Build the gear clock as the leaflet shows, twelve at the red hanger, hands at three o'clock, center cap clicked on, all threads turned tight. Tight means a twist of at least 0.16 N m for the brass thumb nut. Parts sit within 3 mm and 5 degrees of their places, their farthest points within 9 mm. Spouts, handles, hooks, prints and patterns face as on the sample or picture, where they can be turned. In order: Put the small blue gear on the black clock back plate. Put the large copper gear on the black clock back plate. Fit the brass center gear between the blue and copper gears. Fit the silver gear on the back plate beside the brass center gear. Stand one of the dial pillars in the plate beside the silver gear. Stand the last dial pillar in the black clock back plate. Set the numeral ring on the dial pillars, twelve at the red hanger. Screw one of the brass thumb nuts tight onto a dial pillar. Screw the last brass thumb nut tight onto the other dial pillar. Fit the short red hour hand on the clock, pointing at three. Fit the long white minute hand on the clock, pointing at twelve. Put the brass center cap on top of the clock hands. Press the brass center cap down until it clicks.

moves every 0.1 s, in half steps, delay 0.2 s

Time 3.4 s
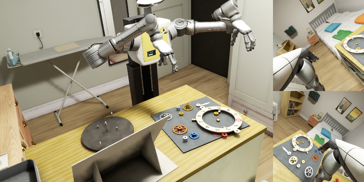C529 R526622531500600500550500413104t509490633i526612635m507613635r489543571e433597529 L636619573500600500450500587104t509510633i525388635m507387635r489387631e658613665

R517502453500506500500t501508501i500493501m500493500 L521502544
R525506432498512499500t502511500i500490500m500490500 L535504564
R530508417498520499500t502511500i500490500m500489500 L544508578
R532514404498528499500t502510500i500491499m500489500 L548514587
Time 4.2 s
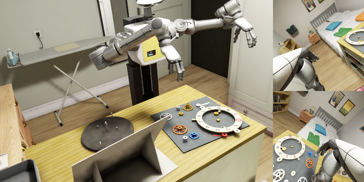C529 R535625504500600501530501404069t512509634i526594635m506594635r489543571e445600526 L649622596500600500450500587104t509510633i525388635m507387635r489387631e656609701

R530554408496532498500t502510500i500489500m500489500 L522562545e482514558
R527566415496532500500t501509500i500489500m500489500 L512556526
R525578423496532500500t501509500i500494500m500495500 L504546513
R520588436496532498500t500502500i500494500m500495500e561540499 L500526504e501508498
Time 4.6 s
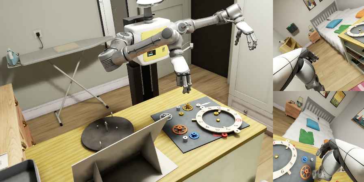C529 R542635484500600502507502400043t514521634i526580636m506580635r489543571e457604524 L656633608500600500450500587104t509510633i525388635m507387635r489387631e652611716

R517596448498532499500t500502500m500496500e557544502 L496510503
R512602459498532499500t500502499i500497499m500498499e558546504
R508602470496530498500t501518496i499491498m500492497r500501498e553544506
R504600482496524498500t500501500i500499500m500499500r501500500e538546508
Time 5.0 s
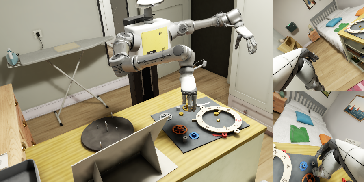C529 R547654471500600502484502401031t515526634i526573636m506573635r489543571e469613525 L656638608500600500450500587104t509510633i525388635m507387635r489387631e652612717

R503588490498518499500t500504500i500498500m500497500
R500572496497510501500t499493502i500505501m500503502r500500501
R498554499497504501500
R497530501498502499500
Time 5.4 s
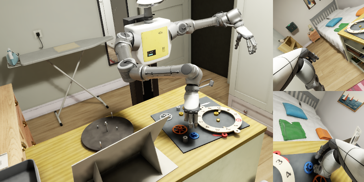C529 R548673467500600501468501405021t516532633i525570635m506570635r490543571e475622526 L656638608500600500450500587104t509510633i525388635m507387635r489387631e652612717

hold
hold
hold
hold
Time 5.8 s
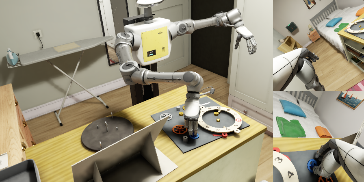C529 R548679467500600500467500406027t515529634i525573635m506572636r489544571e475624527 L656638608500600500450500587104t509510633i525388635m507387635r489387631e652612717

hold
R496502503 L496502503
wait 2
L496500503
hold
R497502501t500502500i500499500m500498500
R498514499t501505500i500495500m500495500
R498528499501500498500m500495500
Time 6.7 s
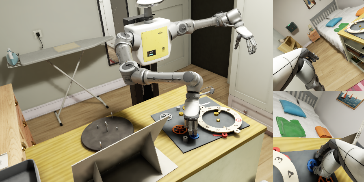C529 R548679467500600500467500406027t515529634i525573635m506572636r489544571e475624527 L656638609500600500450500587104t509510633i525388635m507387635r489387631e651612717

R498528499t501504500i500495500m500494500
R498518499t501503500i500495500m500494500
Rt500498500i500495500m500494500
Ri500495500m500494500 L496500503
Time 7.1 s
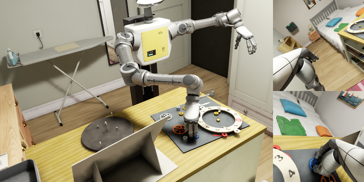C529 R548683467500600501467501406016t516534634i525567635m506566636r489544571e476626527 L656638609500600500450500587104t509510633i525388635m507387635r489387631e651612717

Ri500495500m500500499
Ri500495500
Ri500494500
Rt500504499i500498499m500497499
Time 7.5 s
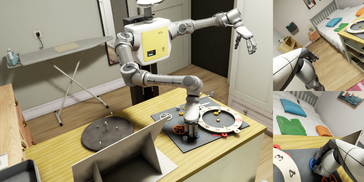C529 R548684467500600500467501406014t515532634i525562636m506562635r489544571e476626527 L656638609500600500450500587104t509510633i525388635m507387635r489387631e651612717

Rt501509498i499497498m500494499r500500498
Rt501510498r500500497
R497498501t501509498r500500497
R495478502t501510498i499496499m500496498r500500497
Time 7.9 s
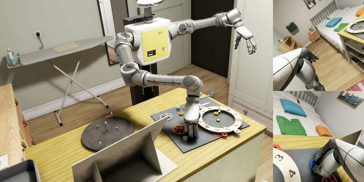C529 R548684467500600500467501406011t516533634i525560635m506561635r489544570e476626527 L656638609500600500450500587104t509510633i525388635m507387635r489387631e651612717

R487456504499498502500t501511497i499495498m500494497r500500497
R462442510500494500500t501511497r500500497
R435438514500490500500t501511497i499494498r500501497e425474489
R410452520500488500500t501513496i499494498m499493497r500501497
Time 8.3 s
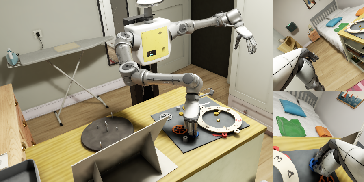C529 R546678467500600500468500405010t516534634i525560635m507561635r489544566e471622526 L656638609500600500450500587104t509510633i525388635m507387635r489387631e651612717

R399468523500484500500t501515495i499493497m499492496r500501497
R392482524502484501500t501515495r500501497
R389490525502484501500t501515495
R389496525503482499500t501514496m500491496r500501498
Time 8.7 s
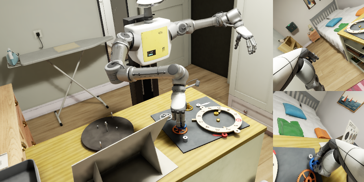C529 R528668471500600499477499403009t516535634i526560635m506561635r489545562e447618526 L656638609500600500450500587104t509510633i525388635m507387635r489387631e651612717

R389500525503482499500t501514496r500501499
R389500525502484501500t501514496
R391500526502484501500t501515496i498493498
R391500526502482501500t501515495
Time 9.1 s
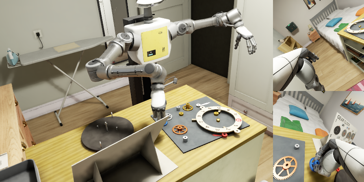C529 R505667477500600499489499401009t516535634i526559635m506561635r489546560e422614533 L656638609500600500450500587104t509510633i525388635m507387635r489387631e651612717

R391502526503482499500t501515495
R391502526501484498500t501515495
R391502526500484500500t501515495
R393502527500484500500t501514495
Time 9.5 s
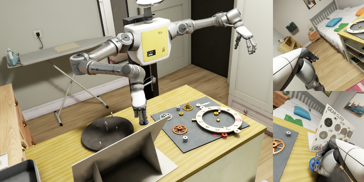C529 R482667482500600500502500400009t516535634i526560635m507561635r489546560e400606546 L656638609500600500450500587104t509510633i525388635m507387635r489387631e651612717

R395506526502484501500t501514495
R404516522502486501500t500514496
R420526518500490500500t500515496
R449534513t500515496
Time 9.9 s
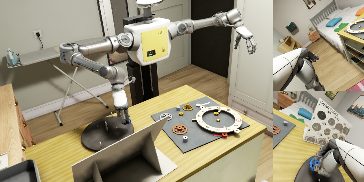C529 R460668487500600500514500401009t516535633i526560635m507561635r489546560e387593562 L656638609500600500450500587104t509510633i525388635m507387635r489387631e652612717

R474536507t501515495
R491526504503500499500t501515495
Rt500515495
R499500502500500500500t500515495
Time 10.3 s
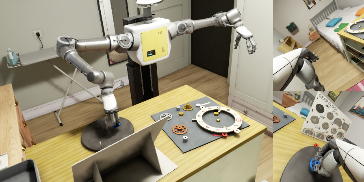C529 R451675489500600500517500401009t516535634i526559635m507560635r489546560e384591565 L656638609500600500450500587104t509510633i525388635m507387635r489387631e652612717

R499500502t500515495
Rt500515495
Rt500515495m500491495
Rt500514496
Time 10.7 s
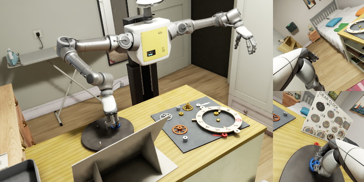C529 R451675489500600501517500402009t516535634i526559635m507560635r489546560e384591565 L656638609500600500450500587104t509510633i525388635m507387635r489387631e652612717

R502500501t500514496
R504500502t500515495
Rt500515495
Rt500515495
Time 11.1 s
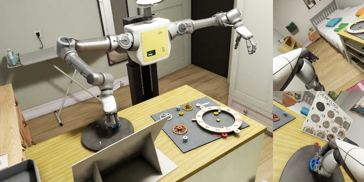C529 R451675489500600500517500401009t516534634i526559635m507560635r489546560e385591565 L656638609500600500450500587104t509510633i525388635m507387635r489387631e652612717

Rt500515496
Rt500515496
R499502502500504500500t501515496
R499504502497512501500t501515495i498494497
R501508503497514501500t501515495
